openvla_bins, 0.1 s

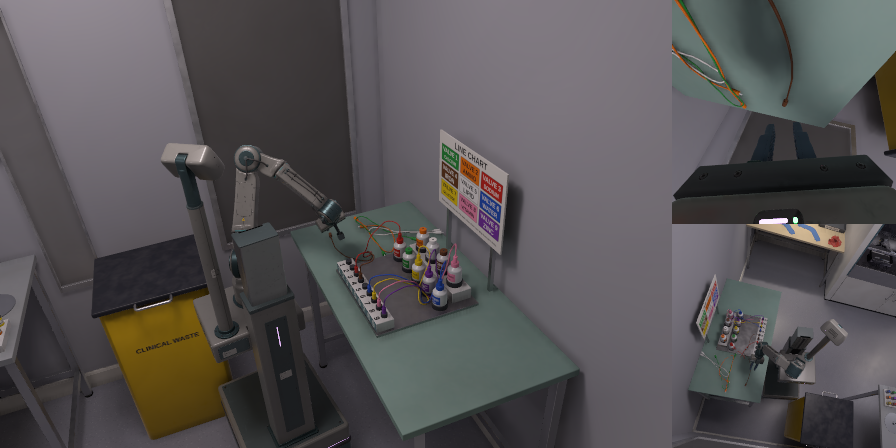R -21 7 2203, 0 25 97, -84 52 -13, 25. Base. Camera 1295, -9 -85 -53

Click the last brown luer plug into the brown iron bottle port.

127 129 140 128 130 143 59 128 128 128
